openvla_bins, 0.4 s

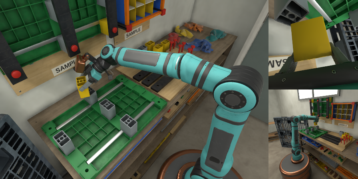R -278 -31 870, -74 62 26, 32 67 -67, 76. Camera 788, 1 -72 -70

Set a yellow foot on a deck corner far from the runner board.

68 190 105 127 95 93 159
